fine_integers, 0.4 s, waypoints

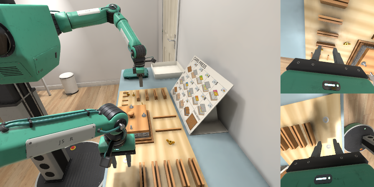R 491 -408 886, 0 1 -100, -100 0 0, 40. L 590 132 923, 0 0 -100, 0 -100 0, 40. Base. Camera 575 -731 1360, 0 86 -51, 100 -5 -7
49140,-40753,88592,-22213,22160,94,4002,58970,13205,92315,31407,68,-49,4044,0,0,0

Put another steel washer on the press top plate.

48494,-47322,85909,-22211,22184,34,4003,58963,13205,92318,31410,67,-50,4044,0,0,1
